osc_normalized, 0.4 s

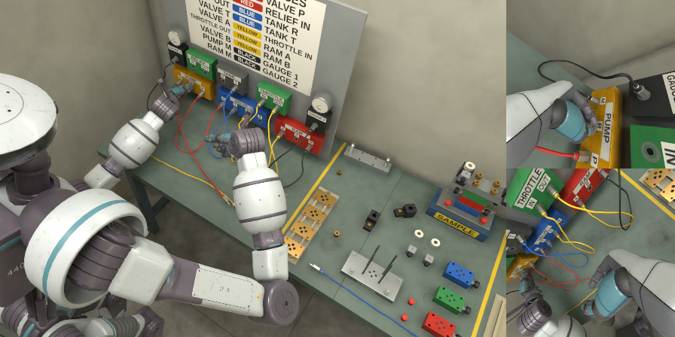R 591 -66 1029, -6 93 -35, 40 -30 -86, 16, tips 22 32 153, 23 83 155, 9 55 93. L 855 274 905, 97 -14 -19, 0 -80 60, 0, tips 21 -52 151, 32 -62 151, 9 -80 153. Base. Camera -68 -651 2067, 50 32 -80, 56 -83 2

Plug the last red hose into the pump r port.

[0.000, 0.000, 0.000, 0.000, 0.000, 0.000, 0.72, 0.000, 0.000, 0.000, 0.000, 0.000, 0.000, 0.000, 0.000, 0.000, -0.059, 0.002, 0.000, 0.000, 0.000, 0.000, 1.00, 0.000, 0.000, 0.000, 0.000, 0.000, 0.000, 0.000, 0.000, 0.000, 0.002, 0.000, 0.000]
